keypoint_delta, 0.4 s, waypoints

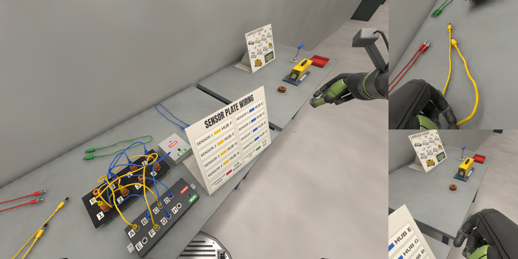R 356 276 367, -36 88 30, 64 0 77, 11, tips 18 29 107, 17 66 108, 7 44 74, -10 40 66, -21 39 59. L -598 597 -126, -1 100 0, -3 0 -100, 0, tips 17 -40 107, 19 -54 108, 7 -45 62, -10 -43 56, -22 -42 51. Base. Head 0 48. Camera 619, 0 74 67, 100 0 0

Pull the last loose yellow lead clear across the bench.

R500500500497500496503500503t500500500i500500500m500500500r500500499l500500500 L534502456506499496498500504t501493496i501506496m500500501r500500500l501501500 B500500500 E500500
